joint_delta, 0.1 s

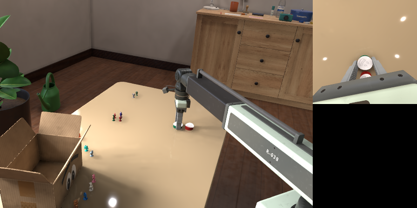R joints 93 270 0 -90 -69, 11 -788 15, 0 0 -100, -41 -91 0, 47. Torso joints 221. Camera 677 272 710, -41 -81 -43, -90 42 7

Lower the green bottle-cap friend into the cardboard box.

R500500500500500496 T504
